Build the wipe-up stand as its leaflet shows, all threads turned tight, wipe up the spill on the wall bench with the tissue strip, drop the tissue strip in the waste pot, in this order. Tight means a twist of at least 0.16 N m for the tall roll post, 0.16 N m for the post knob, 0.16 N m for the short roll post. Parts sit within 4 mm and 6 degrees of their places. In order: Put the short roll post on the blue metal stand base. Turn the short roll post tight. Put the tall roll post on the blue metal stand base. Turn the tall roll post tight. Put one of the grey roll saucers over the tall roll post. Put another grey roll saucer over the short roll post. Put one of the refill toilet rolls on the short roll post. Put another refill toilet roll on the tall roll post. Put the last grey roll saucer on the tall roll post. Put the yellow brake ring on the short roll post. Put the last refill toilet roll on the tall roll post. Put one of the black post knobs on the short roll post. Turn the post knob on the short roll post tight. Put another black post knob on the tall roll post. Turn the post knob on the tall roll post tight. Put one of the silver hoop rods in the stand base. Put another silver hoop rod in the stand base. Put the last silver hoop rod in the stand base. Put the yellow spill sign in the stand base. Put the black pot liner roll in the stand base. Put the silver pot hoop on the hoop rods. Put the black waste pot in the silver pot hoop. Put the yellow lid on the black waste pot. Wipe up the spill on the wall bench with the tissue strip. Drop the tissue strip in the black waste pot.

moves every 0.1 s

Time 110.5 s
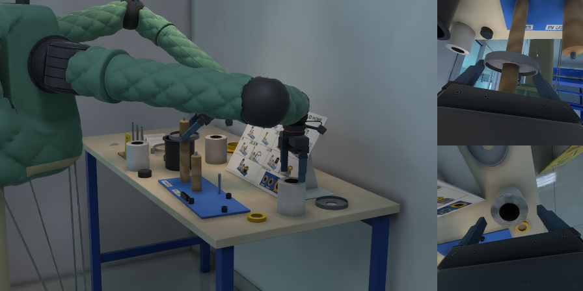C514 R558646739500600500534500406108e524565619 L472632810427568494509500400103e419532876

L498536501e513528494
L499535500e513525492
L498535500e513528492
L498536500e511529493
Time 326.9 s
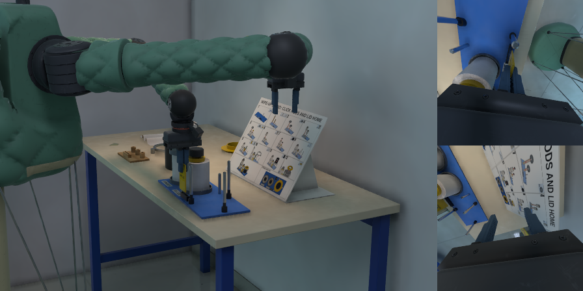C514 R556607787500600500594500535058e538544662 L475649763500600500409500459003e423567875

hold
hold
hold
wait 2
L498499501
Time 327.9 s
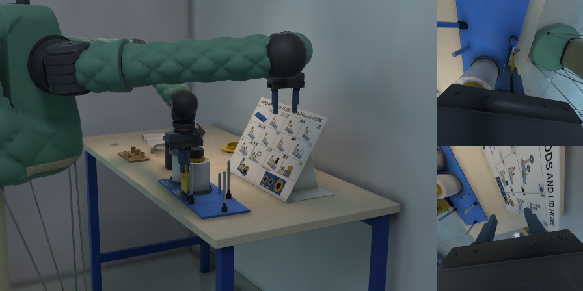C514 R556607787500600500594500535058e538544662 L475649763500600500408500460003e423568874

hold
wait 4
L500501500
L500503500
L500505499500499500500
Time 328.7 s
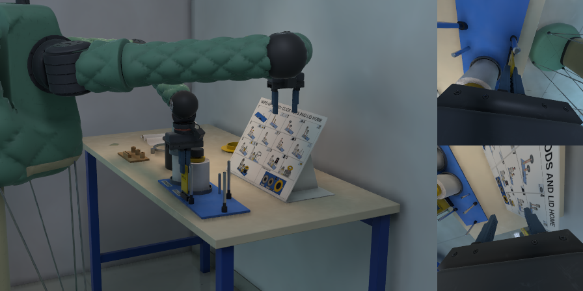C514 R556607787500600500594500535058e538544662 L476650763500600500408500460003e423568874

L500505500
L499505500
L499505500
L498503500
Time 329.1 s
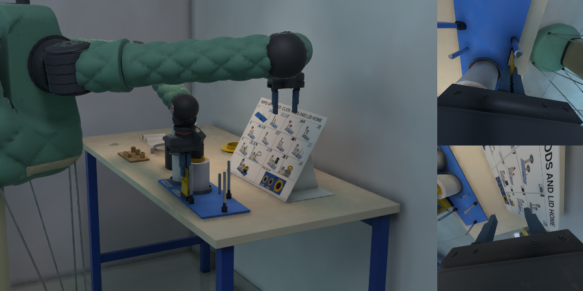C514 R556607787500600500594500535058e538544662 L476653763500600500409500459003e423570873

hold
hold
hold
L499502500
L499504500
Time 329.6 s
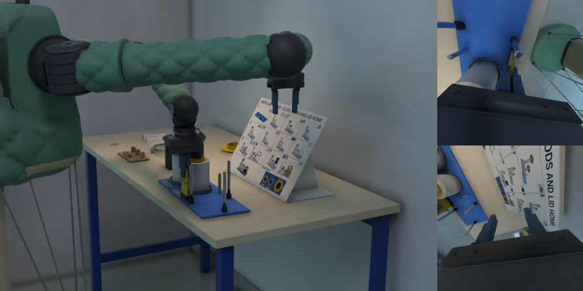C514 R556607787500600500594500535058e538544662 L476654763500600500409500459003e423570873

L499506500
L499505500
hold
hold
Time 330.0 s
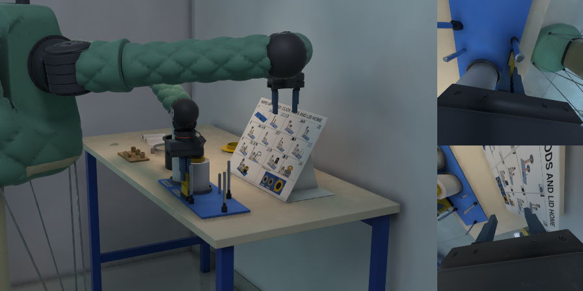C514 R556607787500600500594500535058e538544662 L476656763500600500409500459003e423572873

L499500500500500500517
hold
hold
hold
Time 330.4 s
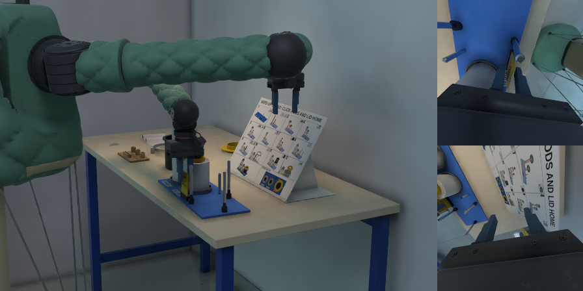C514 R556607787500600500594500535058e538544662 L476656763499600500409499459020e423572873

hold
L498498500
hold
hold
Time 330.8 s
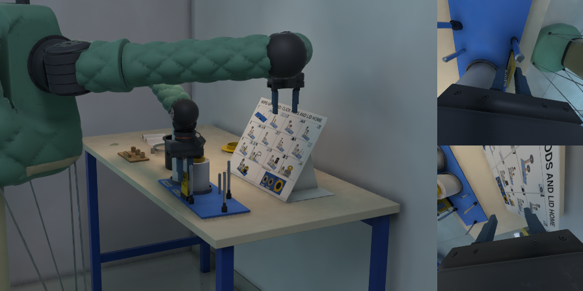C514 R556607787500600500594500535058e538544662 L476656763499600500409500459020e423572873

hold
L499487500
L499473500500500500504
L499459500e500477503
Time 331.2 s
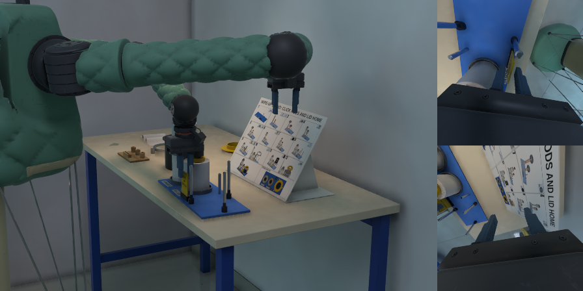C514 R556607787500600500594500535058e538544662 L476651763499600500409500459023e423569874

L498451500500501500507e500471503
L499444500e499470503
Re501504505 L499442500500500500505e499471504
L499440500e497469503
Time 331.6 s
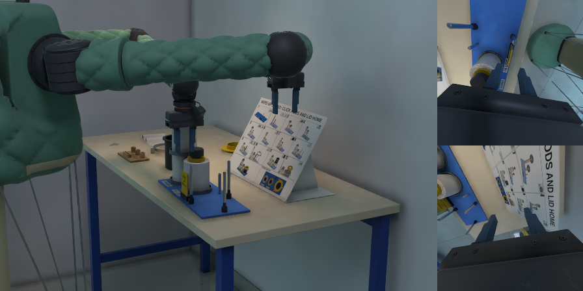C514 R556606787500600500594500535058e538543662 L476630763500600500408500460035e423556875

L498441500500501500506e497471502
L499440500e497471501
L499440503500500500506e494468503
L496449514500500500500
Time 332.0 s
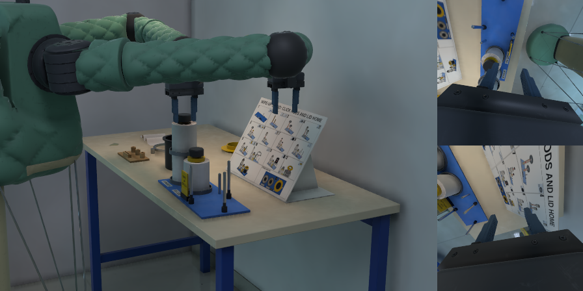C514 R556607787500600500594500535058e538544662 L476606763500600500408500461047e421542876

L494457528500500500506
L492474544
L491494553500501501506
L491509556
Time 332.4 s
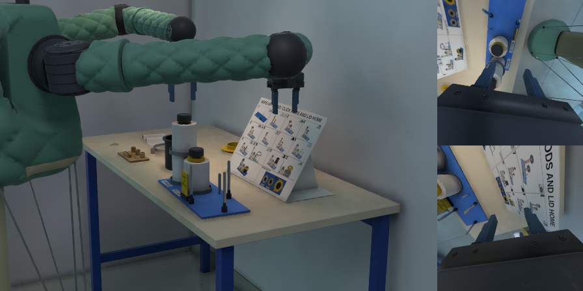C514 R556607787500600500594500535058e538544662 L473595779500600500408500461059e407538886

L491515555500501500506e459515529
L491519554e458517528
L491519553500500500506e458516525
L491520552
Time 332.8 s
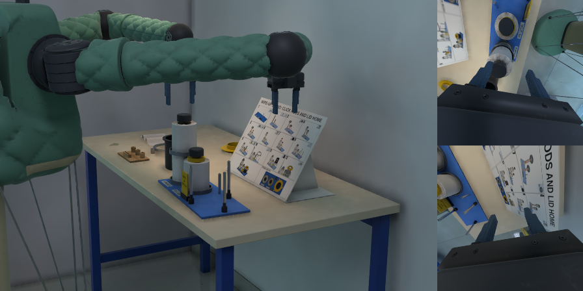C514 R556607787500600500594500535058e538544661 L470602802500600499407499462071e389543898

L491520554501500500505
L491520555
R499497501 L490520555
R500488504 L491520555500501500500e461513514
